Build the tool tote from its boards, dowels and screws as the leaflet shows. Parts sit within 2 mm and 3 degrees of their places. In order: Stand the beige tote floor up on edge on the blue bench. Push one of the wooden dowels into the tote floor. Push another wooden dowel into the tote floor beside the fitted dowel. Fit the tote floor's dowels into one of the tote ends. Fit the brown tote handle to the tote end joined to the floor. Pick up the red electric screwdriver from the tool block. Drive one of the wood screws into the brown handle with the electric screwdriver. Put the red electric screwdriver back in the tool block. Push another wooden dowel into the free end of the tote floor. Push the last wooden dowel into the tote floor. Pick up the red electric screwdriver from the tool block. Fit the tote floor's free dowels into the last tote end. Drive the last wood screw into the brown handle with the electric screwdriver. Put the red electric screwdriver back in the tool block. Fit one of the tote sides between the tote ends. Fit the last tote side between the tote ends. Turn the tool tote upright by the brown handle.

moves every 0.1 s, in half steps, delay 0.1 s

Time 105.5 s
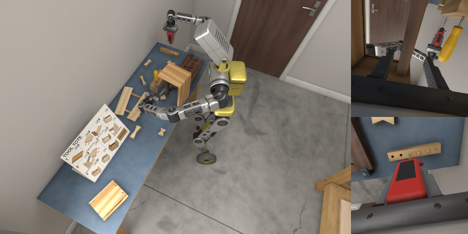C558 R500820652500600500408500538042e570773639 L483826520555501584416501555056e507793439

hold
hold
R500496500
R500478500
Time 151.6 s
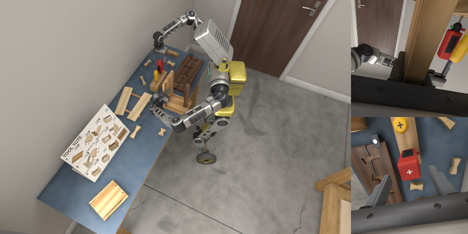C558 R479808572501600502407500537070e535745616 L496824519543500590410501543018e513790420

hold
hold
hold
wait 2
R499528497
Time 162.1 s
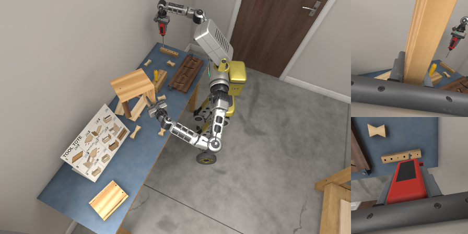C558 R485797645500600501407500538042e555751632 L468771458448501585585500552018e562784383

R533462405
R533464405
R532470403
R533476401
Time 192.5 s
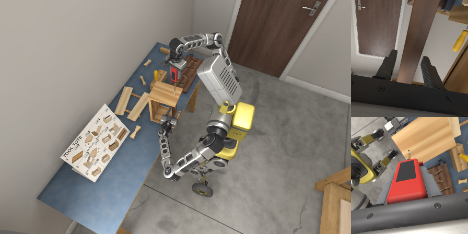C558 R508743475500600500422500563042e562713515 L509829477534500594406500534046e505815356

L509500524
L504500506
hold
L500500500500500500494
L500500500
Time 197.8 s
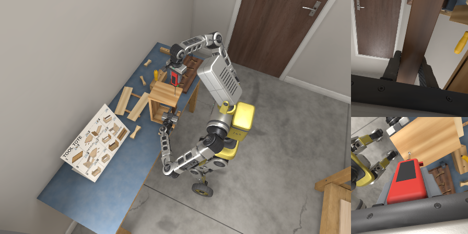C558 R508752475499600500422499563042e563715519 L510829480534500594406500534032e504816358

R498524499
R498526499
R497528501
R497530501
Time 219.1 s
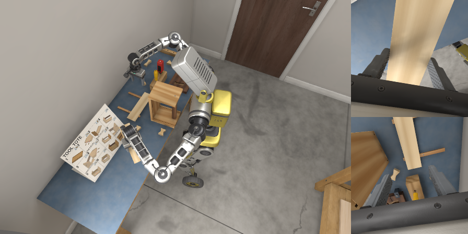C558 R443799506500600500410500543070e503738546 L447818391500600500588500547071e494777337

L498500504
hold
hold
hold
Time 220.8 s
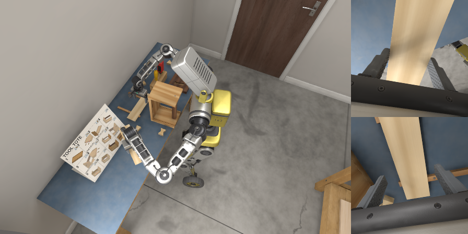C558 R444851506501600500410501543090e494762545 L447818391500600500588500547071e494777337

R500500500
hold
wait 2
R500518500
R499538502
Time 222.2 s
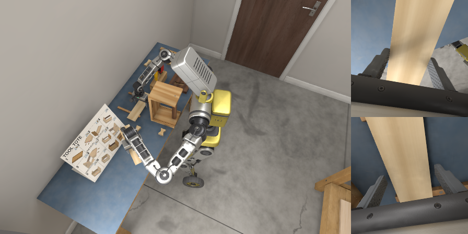C558 R443863507500600500410500543090e492771544 L447818391500600500588500547071e494777337

R500500500499498502460
R500500500500500500460
R500500500500500500490
R500500500500500500490
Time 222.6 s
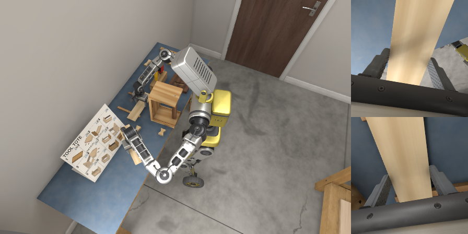C558 R444863507500600500409500542072e492770544 L447818391500600500588500547071e494777337

R500500500500500500490
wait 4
R500476500 L516524542525502502500
R500448500 L534546583550506505500
R500426500 L541548595559506504500
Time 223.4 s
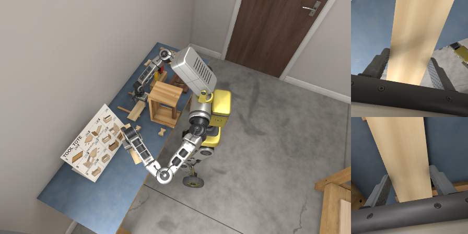C558 R443859507500600500409500542072e493767546 L449822397499599513589495546071e497780335

R500414500 L541542595562506503500
R500404500 L538536587562506503500
R500400500 L538526578561504505500
R500398500 L536514566562504503500
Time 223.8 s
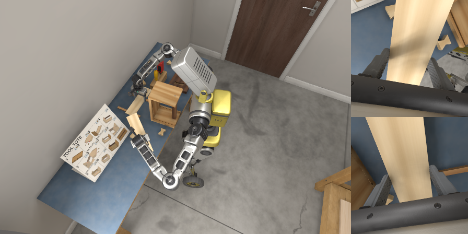C558 R443840507499600500409500542072e497757549 L458831417498583555591479536071e506784330

R500400500e513450499 L532504556562504503500
R498400499 L529496548560502502500
R498400499 L530492542559500504500
R500400500 L529490534555500509500
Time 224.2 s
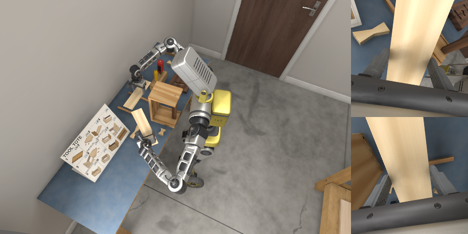C558 R443820507500600500409500542072e500749549 L465832427498555583592468523071e512786328

R500400500 L528488530550498515500
R500400500 L530484522543494527500
R500400500 L530480516534488537500
R500402500e510458478 L531478509526484544500
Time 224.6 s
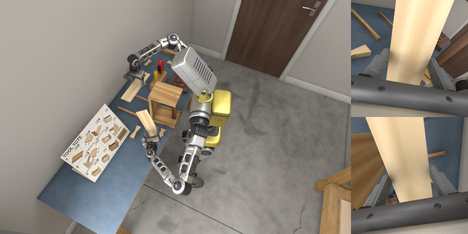C558 R443795507500600500409500542072e503739547 L472829434490517598596477514071e521795328

R500408500 L528478506521482546500
R500442500 L519486502512488532500e537520501
R500480500
hold
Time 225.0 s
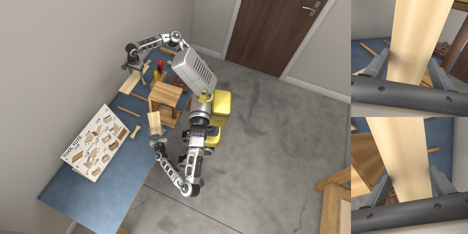C558 R444779507500600500409500542072e505733544 L477825435478500597597500522071e529799328

hold
hold
hold
R497502501
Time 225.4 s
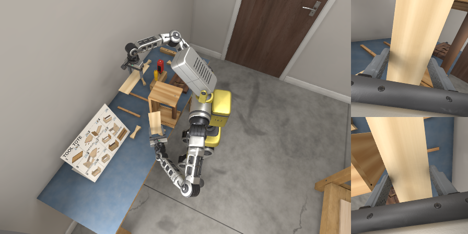C558 R444779507500600500409500542072e505733544 L477825435478500598598500522071e528799328

hold
hold
hold
B497500497
B487500489
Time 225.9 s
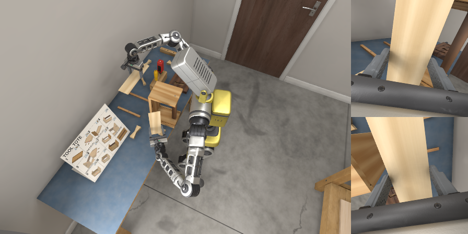C558 R443780507500600500409500542072e505734544 L477825435478500598598500522071e528799328

B472500478
R508496501 B458501468
R508496501 B448502460
B444503456
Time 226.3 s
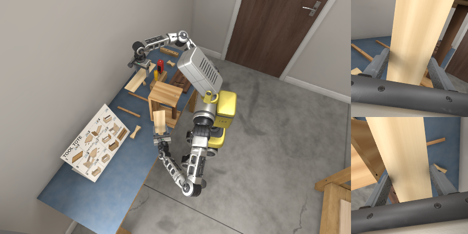C558 R462780513500600500413500549072e531734546 L489825439486500599599500514071e534799328

R500500500500502500500 L500500500 B444502456
B449502460
B459501467
B473501478
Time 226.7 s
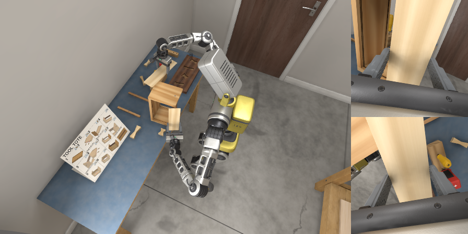C558 R495780520499600500420500561072e565734544 L512825443498500600600501502071e541799327

B488500490
R494502499501498498500
hold
R498500499500500500500
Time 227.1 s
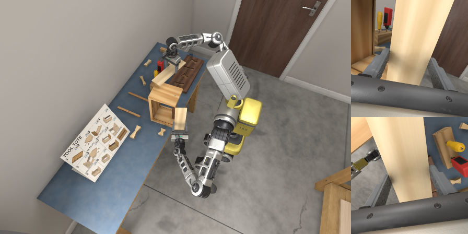C558 R501780521500600500422500562072e569734543 L517825444501500600600500499071e542799327

hold
hold
hold
L513522521
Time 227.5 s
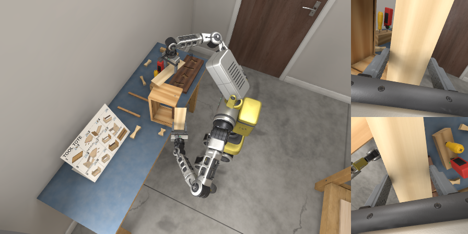C558 R501780521500600500422500562072e569734543 L516825444501500600600500499071e542799327

L528546541500498500500
L533552549
L530548546
L515538535
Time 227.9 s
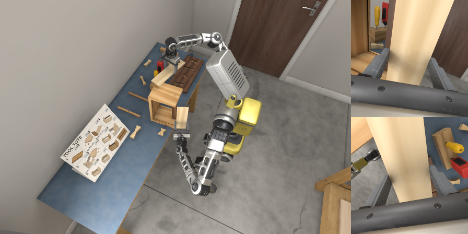C558 R501780521500600500422500562072e569734543 L522834453500499600600500500071e544813334

L499526522
L496514509
hold
hold
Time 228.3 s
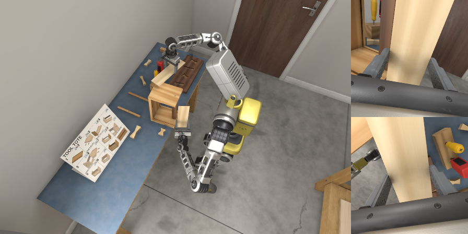C558 R501780521500600500422500562072e569734543 L523839457501500600600500499071e544816337

hold
L487500505500498500500
L476500509
L477500507
L485500504
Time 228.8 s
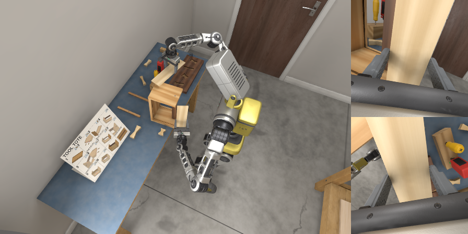C558 R501780521500600500422500562072e569734543 L519839458500500600600500500071e542817338

hold
L497504501
L497506501
L497506501
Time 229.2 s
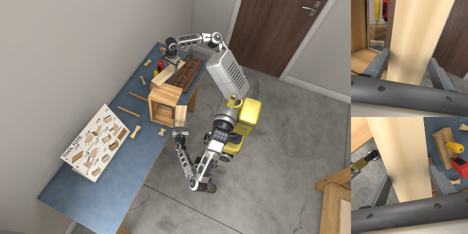C558 R501780521500600500422500562072e569734543 L518840458500499600600501500071e542817339

L498504504
L499504506500502500500
L498504504500512500500
L497504497498524499500
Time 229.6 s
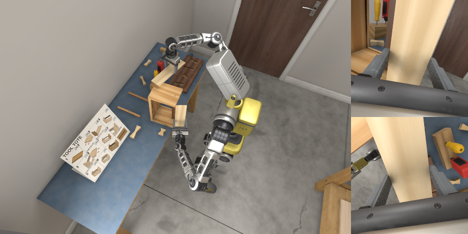C558 R501780521500600500422500562072e569734543 L518840459501499600600501499071e540817340

L496502494498530499500
L494502493498530499500
L495502491498532499500
L496502489498530499500e461486520
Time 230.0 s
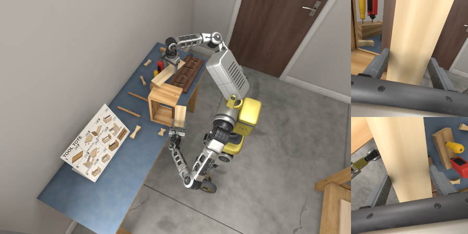C558 R501780521500600500422500562072e569734543 L518840458520499598598500480071e533814342

L491502496498518499500e471490516
L487500501
L490500502
hold
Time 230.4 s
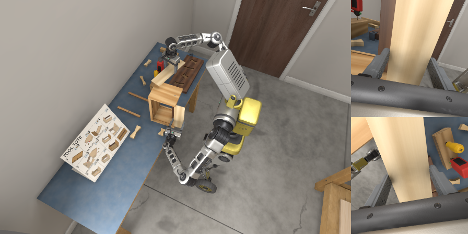C558 R501780521500600500422500562072e569734543 L516840457534499594594499466071e526813346

hold
hold
L485500504
L471500511501500503500
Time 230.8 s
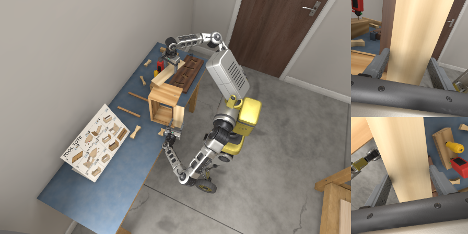C558 R501780521500600500422500562072e569734543 L514840457534499594594499466071e526813346

L460500517
L453500517499498502500
L450500519
L447500521
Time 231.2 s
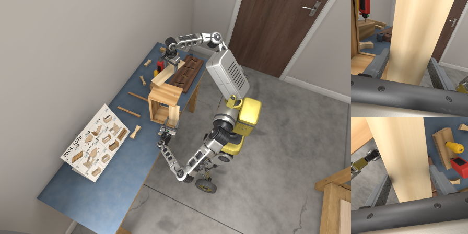C558 R501780521500600500422500562072e569734543 L504840461534500594594501466072e522815352

L445500522
L445500522
L445500520
L445500520
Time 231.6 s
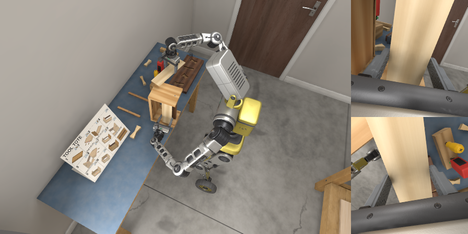C558 R501780521500600500422500562072e569734543 L492840466534500594594501466071e517816361

L445500522
L450500519
L469500510
hold
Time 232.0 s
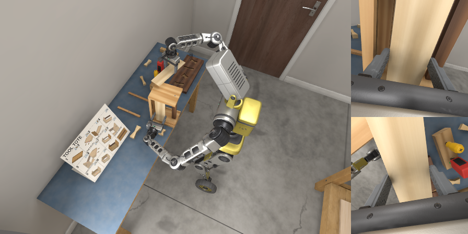C558 R501780521500600500422500562072e569734543 L482840469534500594594501466071e513816370

hold
L500500500
L500500500500500500510
L500500500500500500507
hold
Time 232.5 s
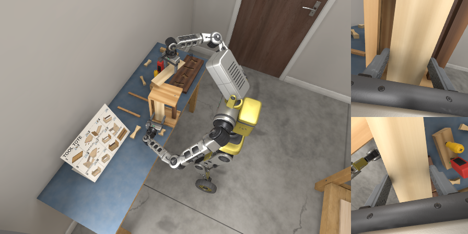C558 R501780521500600500422500562072e569734543 L482840469534500594594501466082e513816370

hold
L500500500500496500500
L499500493500478500500e518502460
L498500486500458500500
